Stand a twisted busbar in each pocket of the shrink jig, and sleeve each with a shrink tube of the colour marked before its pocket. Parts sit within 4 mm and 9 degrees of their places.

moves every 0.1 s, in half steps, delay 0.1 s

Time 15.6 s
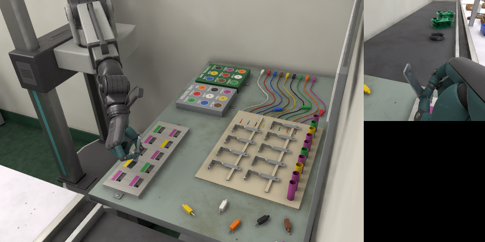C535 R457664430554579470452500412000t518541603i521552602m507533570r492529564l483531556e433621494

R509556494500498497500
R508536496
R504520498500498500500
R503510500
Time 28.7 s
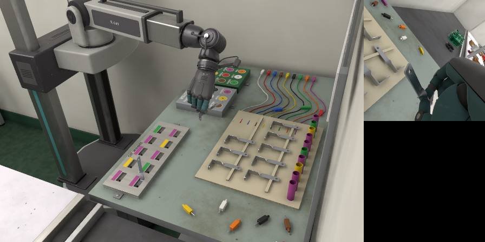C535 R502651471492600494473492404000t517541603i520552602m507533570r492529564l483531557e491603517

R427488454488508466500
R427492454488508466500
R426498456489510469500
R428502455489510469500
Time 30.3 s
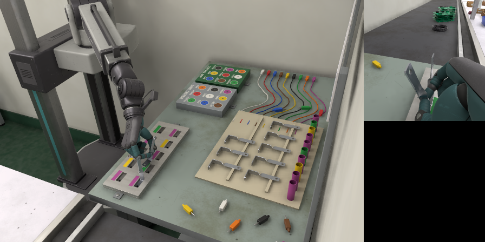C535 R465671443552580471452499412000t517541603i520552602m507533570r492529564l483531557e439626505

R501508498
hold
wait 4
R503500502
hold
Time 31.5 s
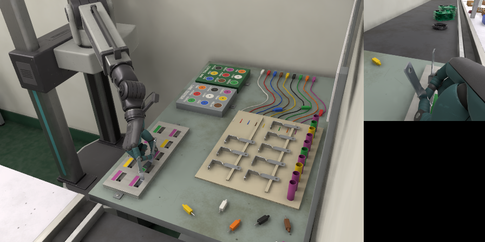C535 R465673443552580471453499412000t518541603i520552602m507533570r492529564l483531557e439628505

R503516500494496498500
R502512501
R504506498
R505502496
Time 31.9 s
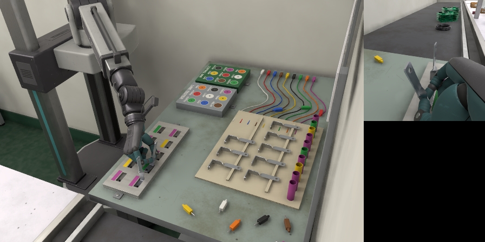C535 R466675443554579469454497411000t518541603i520552602m507533570r492529564l483531557e439631506

R505500496
R507500498
R506502499498500499500
R503504502500500497500
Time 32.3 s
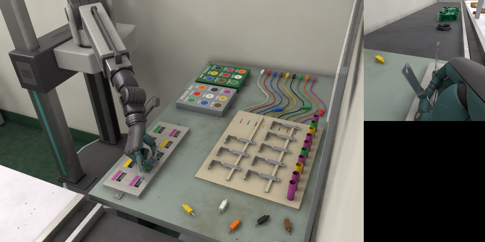C535 R466676443554578469454497411000t518541603i520552602m507533570r492529564l483531557e439632506

R504504505500500497500
R504504505500500497500
R502504504506502495500
R500504500512502491500
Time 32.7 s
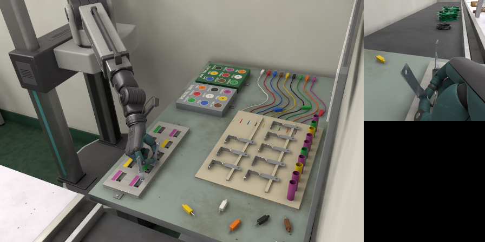C535 R467676444557577471453501412000t518541603i520552602m507533570r492529564l483531557e439632506

R498504499515504494500
R498504499515504497500
R496504499514502501500
R494504498512502504500
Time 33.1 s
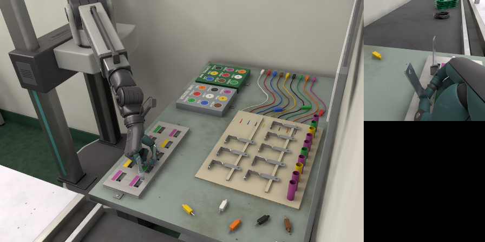C535 R466677444558578477452510413000t518541603i520552602m507533570r492529564l483531557e438630503

R496504499
hold
hold
hold
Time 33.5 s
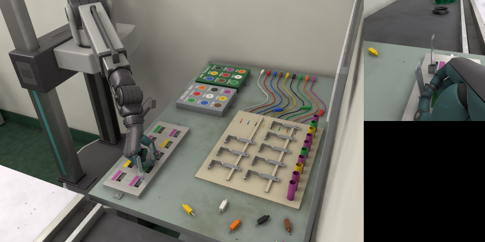C535 R465677444557580479451512414000t519541603i520552602m507533570r492529564l483531557e438629502

Rt501506497i501496497
Rt499500500i500501500r500500501l500500501
Rt500499500r500500501l500500501
Rr500500499l501500500
Rt501499500i500501500r500500499l500500499
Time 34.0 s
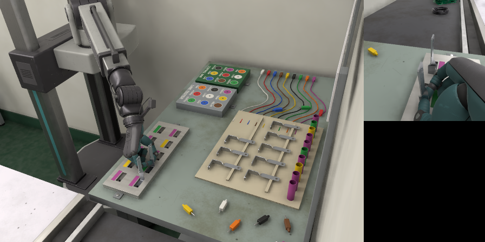C535 R465677444557580479451512414000t518539604i520554602m507533570r492529564l482531557e438629502

hold
Rt500495501i499505501m500500501r500500501l500500501
Rt499490500i498511502m500502505r500500505l500500505
Rt499491501i498509502m500501510r499502511l500500509
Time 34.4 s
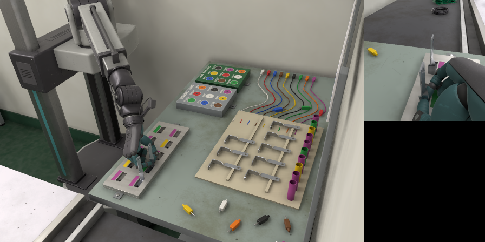C535 R465677444557580479451512414000t519536604i519557603m507533571r492528564l482531557e438629502

Rt499496500m499502512l500501510
Rt500501500r499503509l500501505
Rm500502504r499503508l500501502
R498496499t500501500m500501503r499504509l500501502
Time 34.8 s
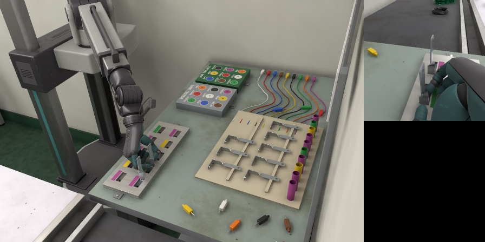C535 R465677444556580478451512414004t518531604i518565605m506535583r491530576l482532566e438629502

R490486503m500501503r499504508l500500505
R484476505r500502503l500500504
R482474507m500501502r501499497
R486480505r501498495
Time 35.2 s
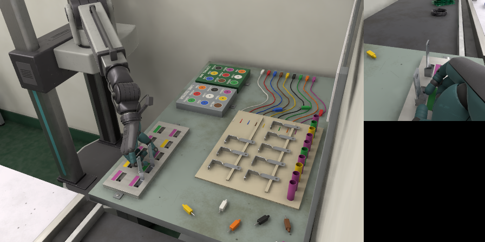C535 R462673445557580479451512414004t518531604i518565605m506536586r491534583l482532570e435625504

hold
Rr500499498
hold
hold
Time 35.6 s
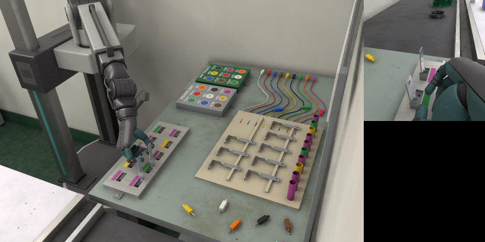C535 R461671445557579479451512414004t518531604i518565605m506536586r491532579l482532570e434624504

R502472501
R502440501
R506424502502498504500
R515424504502496507500
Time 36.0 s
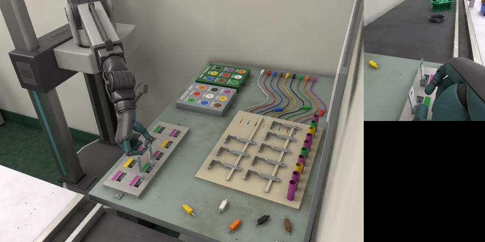C535 R461660446556580479451512413004t518531604i518565605m506536586r491532579l482532570e435615504

R531440509503494512500
R545460514504492521500
R557480518507490528500
R564492521507488530500
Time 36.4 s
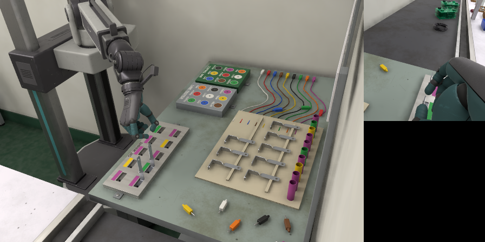C535 R469651449544588485455508411004t518531604i518565605m506536586r491532579l482532570e445605505

R569496522506488532500
R569498525507488533500
R569500525507488533500
R569498522507486533500
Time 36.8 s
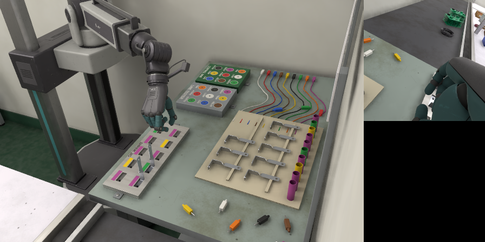C535 R483651455522597493462501408004t518531604i518565605m506536586r491532579l482532570e464602505

R569498522507486533500
R567500524508488532500
R567500524508488532500
R570500523507486533500
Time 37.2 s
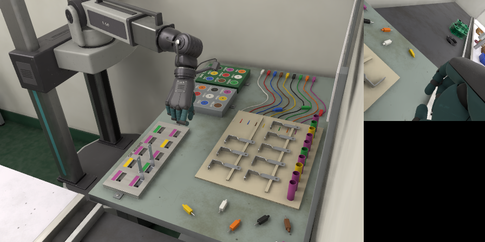C535 R497651460497600499471498404004t518531604i518565605m506536586r491532579l482532570e485600506

R570500523507486533500
R567502524507488533500
R567502524508488532500
R569502525508488532500
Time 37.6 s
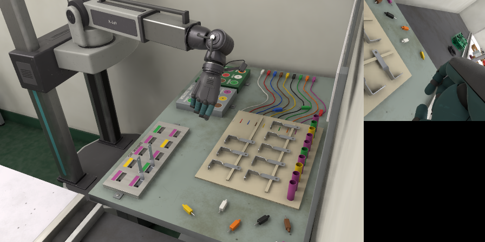C535 R511651466472596503482497402004t518531604i518565605m506536586r491532579l482532570e507601508

R566500525508488532500
R563500523507488530500
R554502519505490526500
R542502514504492521500
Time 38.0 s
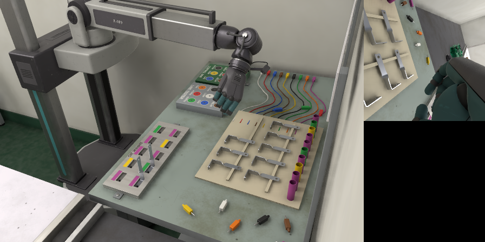C535 R523650471450587504491499400004t518531604i518565605m506536586r491532579l482532570e526604511

R527500511505494514500
R516500505502496507500
R507502500500498503500
hold
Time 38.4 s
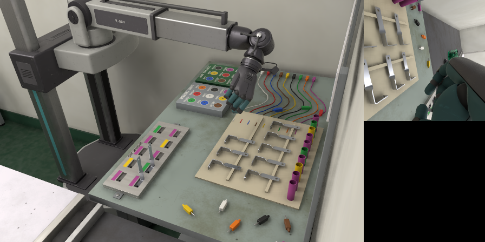C535 R527650473444583503494500400004t518531604i518565605m506536586r491532579l482532570e532605512

R500500500
hold
R500504500
R501526498501500506500
R501552498503500510500
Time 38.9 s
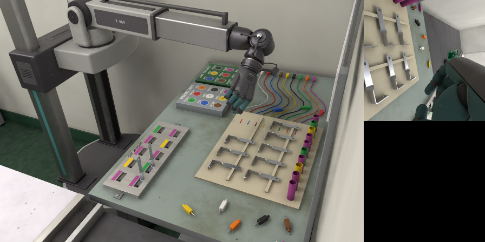C535 R527654473442581504494500400004t518531604i518565605m506536586r491532579l482532570e533608512

R501574498500500513500
R501586498501500516500
R502586497502500514500
R502578497501498511500
